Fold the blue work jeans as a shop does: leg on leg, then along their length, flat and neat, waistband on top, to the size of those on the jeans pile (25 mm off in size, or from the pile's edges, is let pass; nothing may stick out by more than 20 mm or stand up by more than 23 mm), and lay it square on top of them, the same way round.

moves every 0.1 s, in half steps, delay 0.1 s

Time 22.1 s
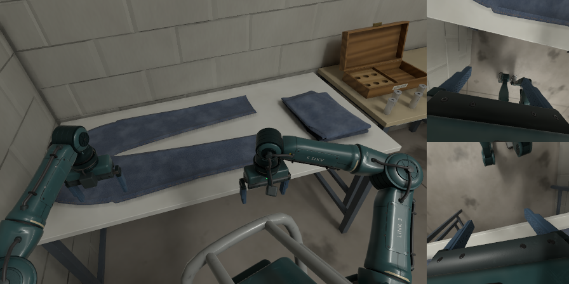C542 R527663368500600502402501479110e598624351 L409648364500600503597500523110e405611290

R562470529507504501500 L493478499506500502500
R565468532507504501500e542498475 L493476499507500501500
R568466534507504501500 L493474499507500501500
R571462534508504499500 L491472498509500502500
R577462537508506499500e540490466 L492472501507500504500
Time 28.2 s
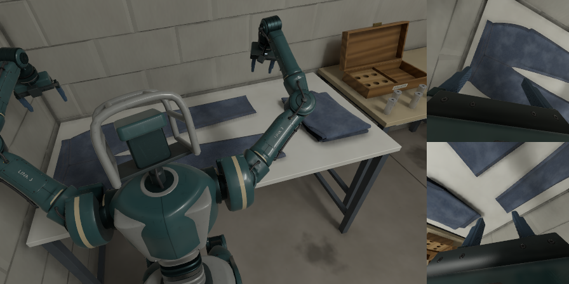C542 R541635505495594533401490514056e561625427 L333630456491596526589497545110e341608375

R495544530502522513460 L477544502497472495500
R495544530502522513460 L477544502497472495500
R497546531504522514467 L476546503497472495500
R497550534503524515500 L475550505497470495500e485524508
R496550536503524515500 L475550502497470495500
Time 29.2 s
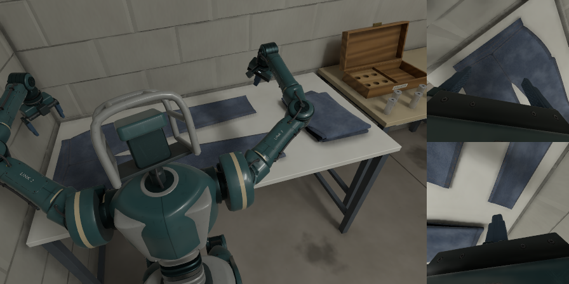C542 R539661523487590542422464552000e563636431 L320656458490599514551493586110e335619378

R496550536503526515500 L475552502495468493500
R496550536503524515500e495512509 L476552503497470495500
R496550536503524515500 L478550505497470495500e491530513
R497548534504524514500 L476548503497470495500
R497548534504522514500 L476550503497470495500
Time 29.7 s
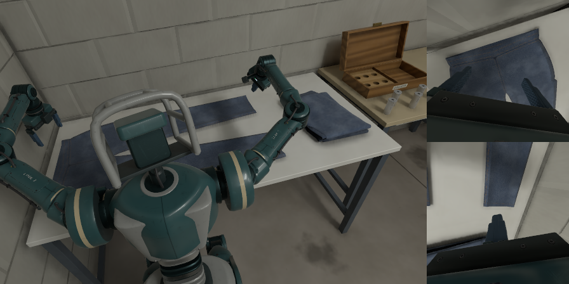C542 R538675533485587548442453567000e562641434 L313670459493599507523495597110e333626382

R497546531504522514500 L478546505497472495500
R495544530502522513500 L480544504497472495500
R498544530502520513500 L480542504498474496500
R497540529502518513500 L482540503498476496500
R498536527502518510500 L483538501498476496500
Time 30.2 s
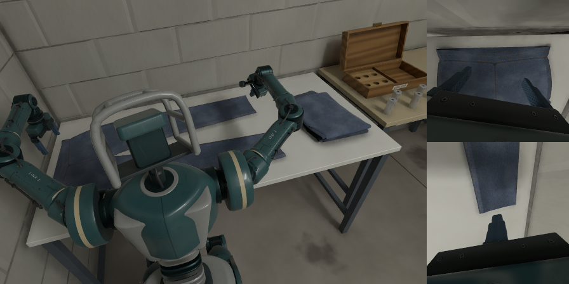C542 R537687541485583553463446575000e559646438 L308682460496600503497497600110e332632387

R498534524502518510500 L485534503498478496500
R497532521502516510500 L485532503498480496500
R499528520501514508500 L486528504497484497500
R498524517502512507500 L487524502498486499500
R498514509 L493514502
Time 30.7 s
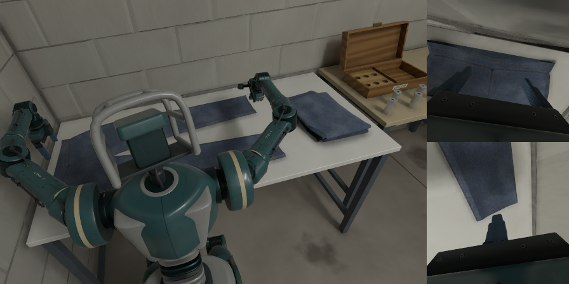C542 R536696547486581556479442579000e555650441 L304691461500600500479500598110e333637391

L497504500500496500500
hold
R502500501
hold
hold
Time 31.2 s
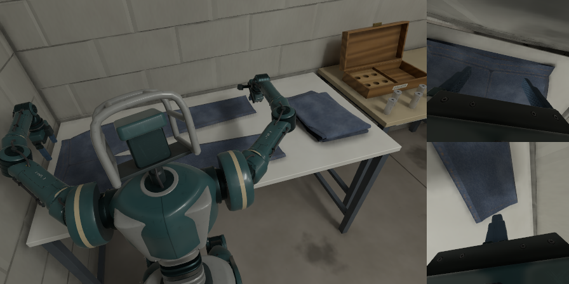C542 R537697548486581557481441578000e554650442 L303692461500600500476500597110e334638392

R500510500 L503514497
R499520502 L502528494
R497528503 L504538493
R499530504 L504542493
R499534504 L505548491
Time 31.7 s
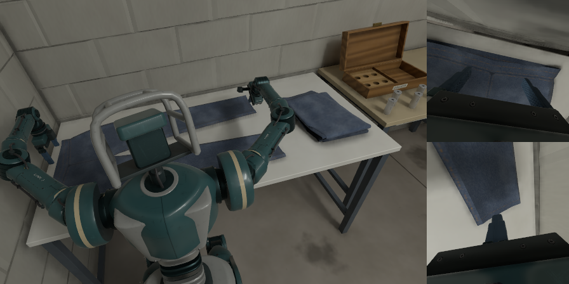C542 R536701548486581557481441578000e554652442 L304698460500600500476500597110e332640390

R499536504 L505550491501500498500
R499534504 L505548491
R497532503 L505544491
R497526503 L504540493
R500522503 L502532494
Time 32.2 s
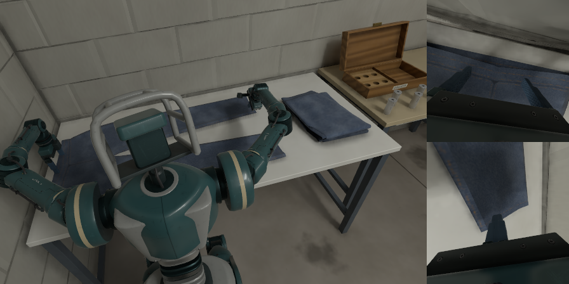C542 R536710549486581557480441578000e552656444 L305711457500600500476500597110e329645387

R502512501 L503518497
R500506500 L501506498
hold
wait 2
L502502501
L502506501
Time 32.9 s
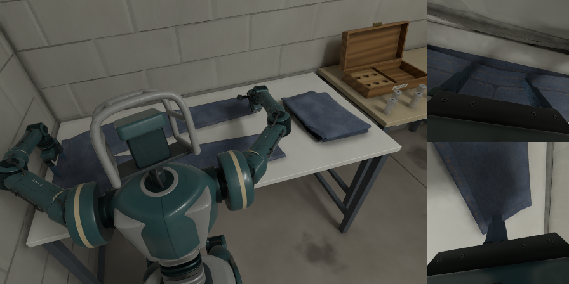C542 R536713550486581557481441578000e551658444 L305714456500600500476500597110e329647386

L500510500
L500510500
L500510500
L500512500
L500500500
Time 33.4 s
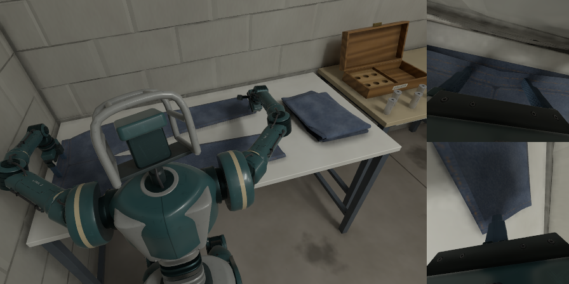C542 R536713550486581557481441578000e551657444 L305716457500600501476499597110e329647387

hold
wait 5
L500504500
L500506500
L500506500
L499508502
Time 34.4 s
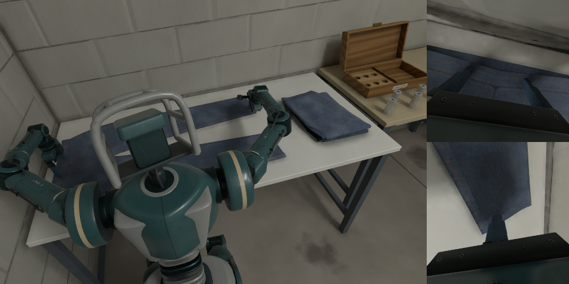C542 R536713550486581557481441578000e551658444 L305716457500600501476499597110e329647387

hold
L499508502498500499491
hold
hold
hold
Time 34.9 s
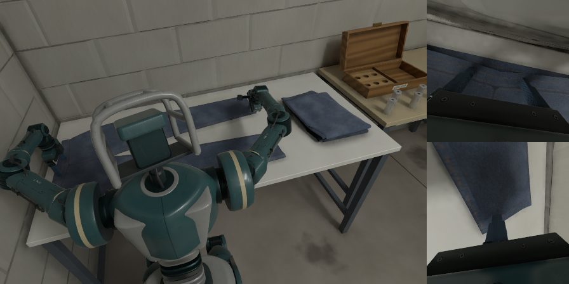C542 R536713550486581557481441578000e551658444 L305716457500600500476500597101e329648387

L500508497500500500491
hold
hold
hold
L498508499499500502490
hold
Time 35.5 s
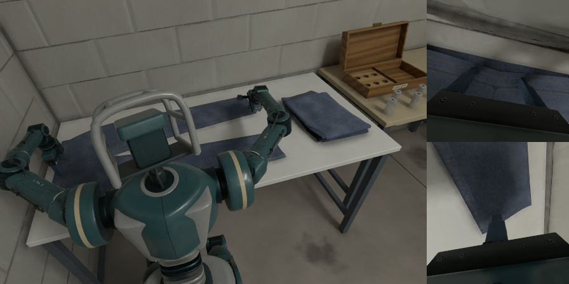C542 R536713550486581557481441578000e551658444 L306716457500600501476499597093e329648387

hold
L497508497498500499500
L497508497498500499492
hold
hold
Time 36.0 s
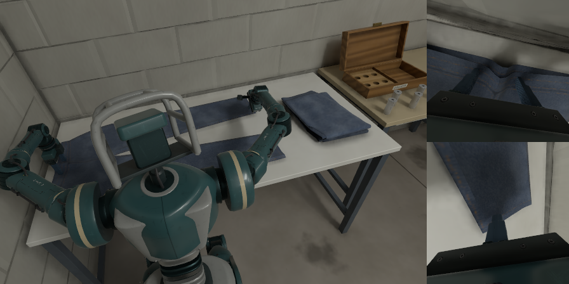C542 R536713550486581557481441578000e551658444 L306716457500600500477500597076e329648387

hold
L498508499500500500490
hold
hold
hold
L496508499499500502492
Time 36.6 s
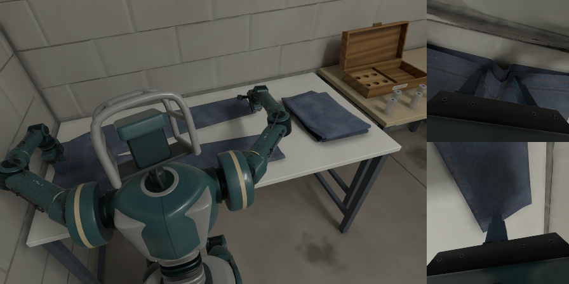C542 R536713550486581557481441578000e551658444 L306716457500600501477499597066e329648387

hold
L497510497498500499497
hold
L497508497500500500493
hold
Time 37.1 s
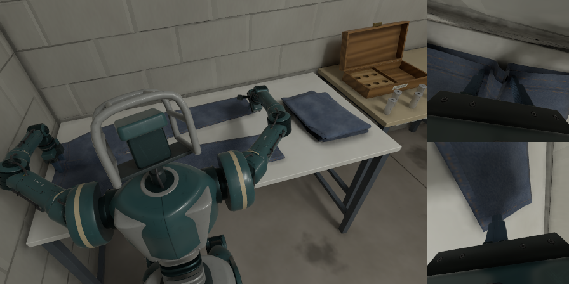C542 R536713550486581557481441578000e551658444 L306716457501600501477500597056e329648387

hold
hold
L497508497499498502490
hold
hold
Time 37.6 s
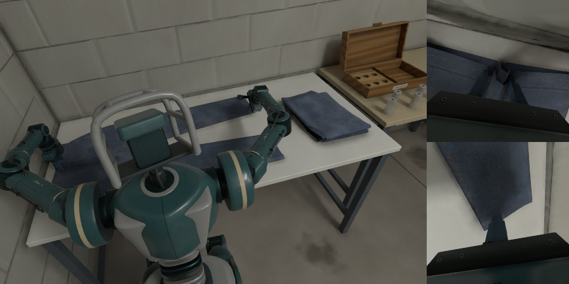C542 R536713550486581557481441578000e551658444 L306716457500600501476499597040e329648387

hold
L497510497498500499492
hold
L498508499
L498508499499500502500
L497508497499500502490
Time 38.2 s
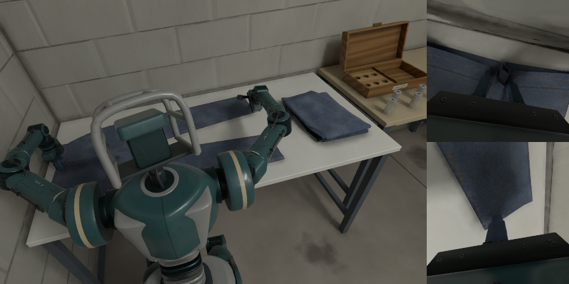C542 R536713550486581557481441578000e551658444 L306716457501600501476500597033e329648387

hold
hold
hold
L496510499500500500491
hold
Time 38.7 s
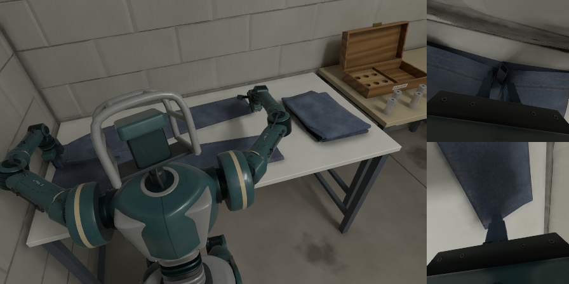C542 R536713550486581557481441578000e551658444 L306716457500600501477500597020e329648387

L497508497
hold
L497510497497500500492
L497508497497500500492
L498510499500500500495
L497510500500498500495
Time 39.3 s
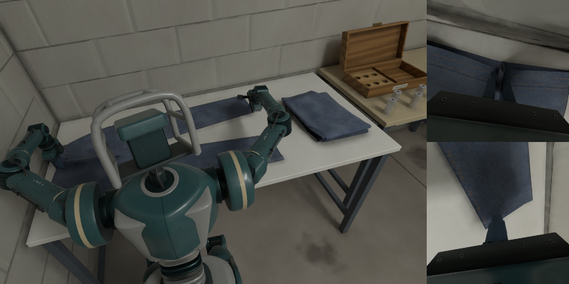C542 R536713550486581557481441578000e551658444 L306715457500600500477500597010e329648387

L496510499
hold
L496510499
hold
L496508499
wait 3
R494500500
R490502502
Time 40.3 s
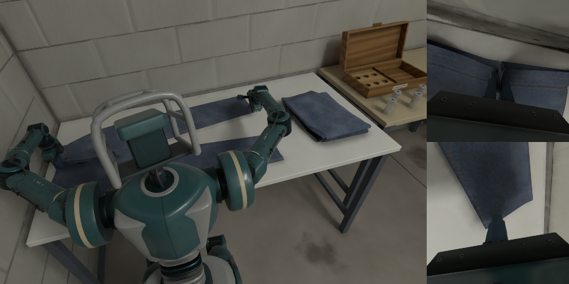C542 R536713550486581557481441578000e551658444 L306715457501600500476500597008e329648387

R487502502
R487504502
R490504502
R494508500
R500510500
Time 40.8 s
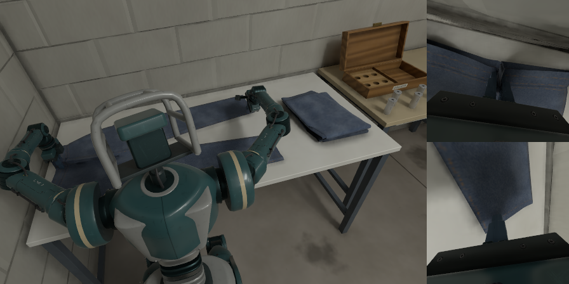C542 R533713550486581557480441578000e550658445 L306715457501600500476500597008e329648387

R500510500
R499508502
R499510502
R499510502
R500510500
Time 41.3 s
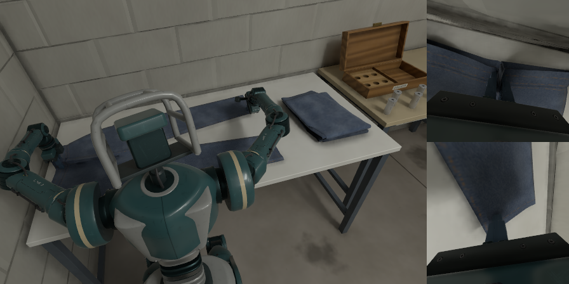C542 R533716550486581557481441578000e550659445 L306715457501600500476500597008e329648387

R500514500
R499502502 L499502502500500500500
hold
R499502502
hold
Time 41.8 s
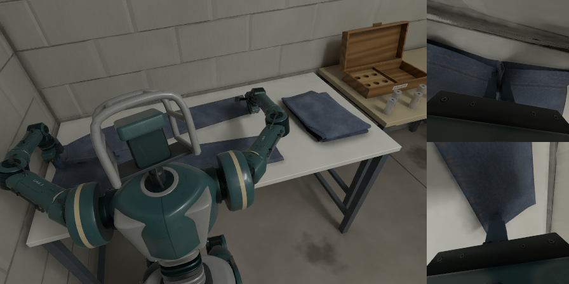C542 R533716550486581557481441578000e550659445 L306715457501600500477500597007e329648387

R500502500
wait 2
R500504500
R500506500
R500508500
R500508497
R502508491
R506508487
R508510481
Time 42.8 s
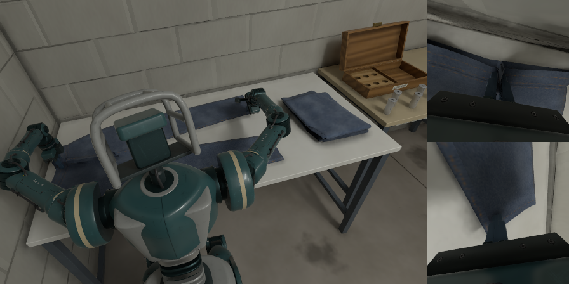C542 R533716549486580558481440578000e551659445 L306715457501600500477500597007e329648387

R510510479
R512510476
R511510475
R512510474
R512510471
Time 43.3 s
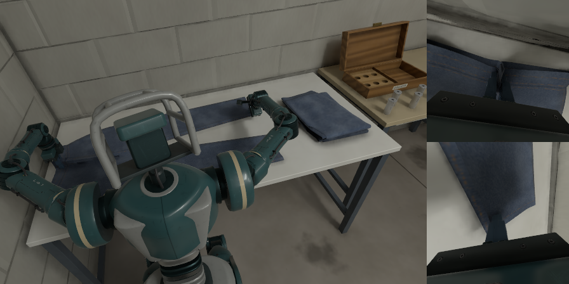C542 R535716544486580558481440578000e557658440 L306715457501600500477500597007e329648387

R513510469
R513510469
R515512468
R513512466
R514510465
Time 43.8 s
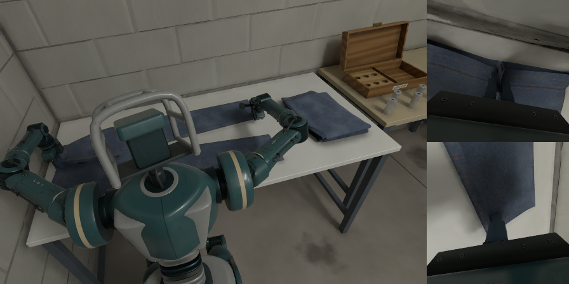C542 R538716536486580558481440578000e564657434 L306715457501600500477500597007e329648387

R514510465
R513512466
R513512466
R513510466
R513512466
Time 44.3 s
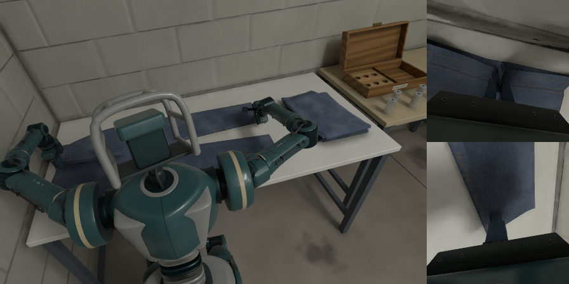C542 R541716528485580558481440578000e570656427 L306715457501600500477500597007e329648387

R511512465
R511512465
R512512468
R510512469
R511510472
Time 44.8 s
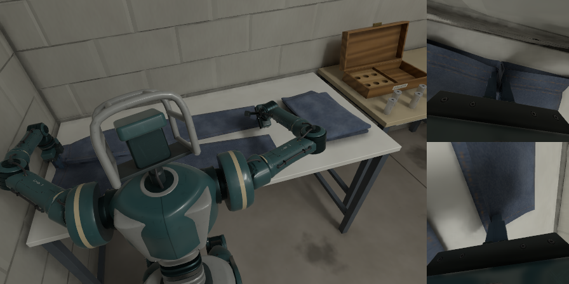C542 R543716520485580558481440577000e575656419 L306715457501600500477500597007e329648387

R509510474
R508510475
R508510475
R508510478
R507510482
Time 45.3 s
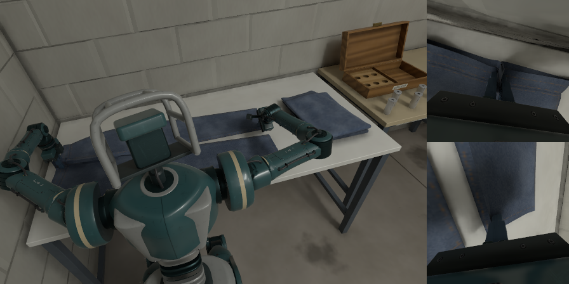C542 R544716514486580558481440578000e578657413 L306715457501600500477500597007e329648387

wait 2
R503510497
hold
R502510494
R506510487
R508510478
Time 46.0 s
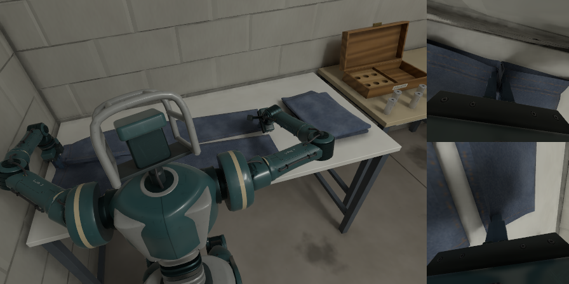C542 R545716512485580558481440578000e579657411 L306715457501600500477500597007e329648387

R509510474
R509510471
R509510471
R509510474
R509510474
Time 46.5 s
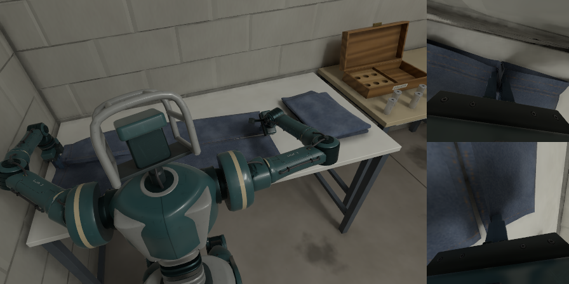C542 R546716506485580558481440578000e582657406 L306715457501600500477500597007e329648387

R509510474
R507510482
hold
hold
R501498498496500499500
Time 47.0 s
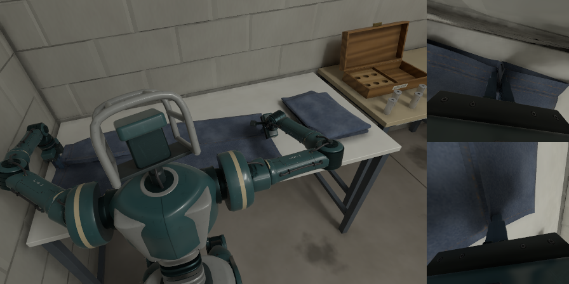C542 R547716502485580558481440578000e583657401 L306715457501600500477500597007e329648387

R504492495490500497524
R503484497488500495500
R500478497490500497540
R500478497489500498540
R500480497485500495540
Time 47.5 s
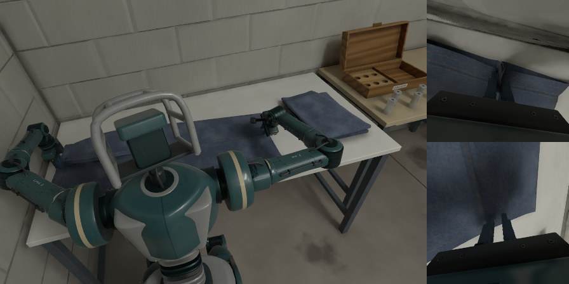C542 R548713501487584552480446582022e583657403 L306715457501600500477500597007e329648387

R498482496481500494540
R498486490477500493540
R496488486474500494540
R493488484472500492540
R493492484472500492540
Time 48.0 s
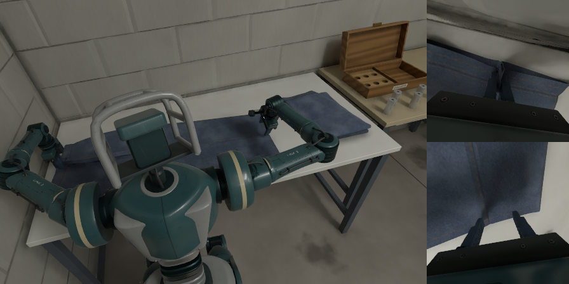C542 R547708498491593536478463590067e580656409 L306715457501600500477500597007e329648387

R495494485472500492534
R498500487474500494500
R498504490475500495500
R501512493478500495500
R502516494481500494500
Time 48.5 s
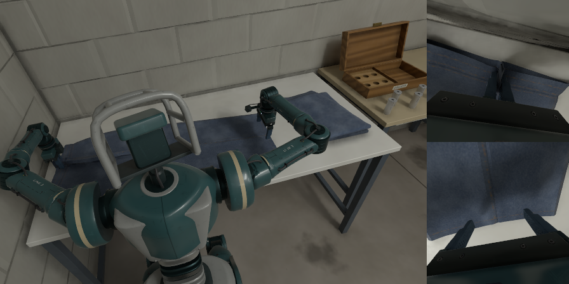C542 R546707495497599512476488596110e576654418 L306715457501600500477500597007e329648387

R502516494485500495500
R501514496487500497500
R500508497
hold
hold
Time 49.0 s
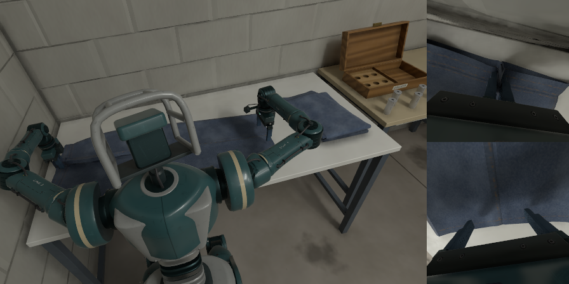C542 R547711493500600498476502597110e572654423 L306715457501600500477500597007e329648387

hold
R500502500
R500506500500502500500
R503510500500504500500
R504512501502504501500
R504512501502504501500
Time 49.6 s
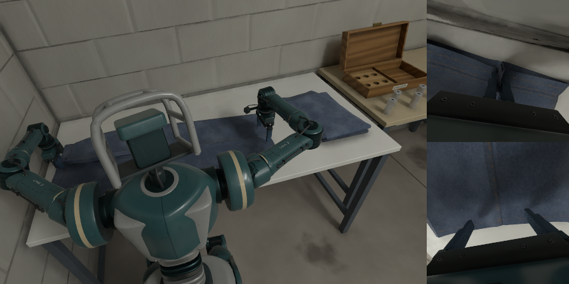C542 R547712493500600499477501597110e573654423 L306715457501600500477500597007e329648387

R503510500500504500500
R503510500501506498500
R503510500
R501510498
R500510500
